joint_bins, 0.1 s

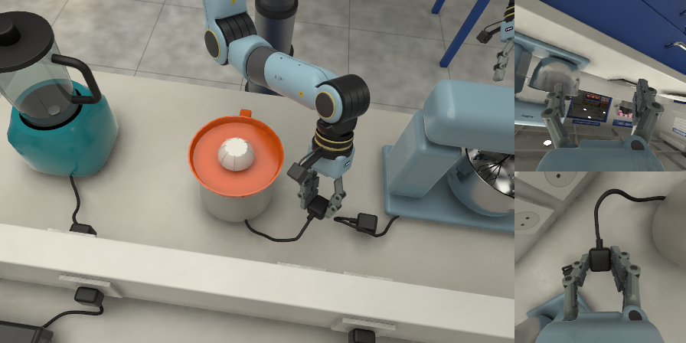R joints 23 7 91 -6 -96 -103, 548 -335 76, 29 -22 -93, -95 -20 -24, 35. L joints 12 20 90 55 -56 -27, 592 257 98, 68 -48 -55, 43 87 -23, 104. Torso joints 555. Camera 705 -648 739, -38 34 -86, 61 79 5

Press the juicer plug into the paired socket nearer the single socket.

127 127 131 126 130 142 48 128 128 128 128 128 128 255 128
